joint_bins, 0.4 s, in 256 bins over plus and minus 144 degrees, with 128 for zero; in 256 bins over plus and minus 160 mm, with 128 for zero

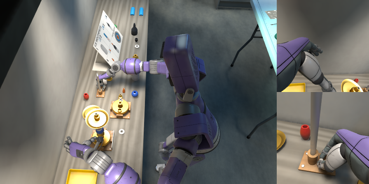R joints 41 43 -23 55 78 -41 -6, 552 -386 31, 8 41 -91, 98 -18 0, 1, tips 15 35 124, 16 57 125, 7 45 64, -10 42 58. L joints 79 66 -37 101 97 -63 51, 518 231 474, 7 -76 -64, -100 -9 0, 96, tips 15 12 123, 21 -106 124, 4 -106 125, -13 -107 122. Torso joints 510. Base. Camera 262 725 1522, 1 -59 -81, -100 -4 2

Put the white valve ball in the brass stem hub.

117 141 127 152 116 129 150 0 128 129 128 128 128 128 128 128 128 128 128 128 128 128 128 128 128 128 128 255 128 128 128 128 128 128 128 128 128 128 128 128 128 128 128 128
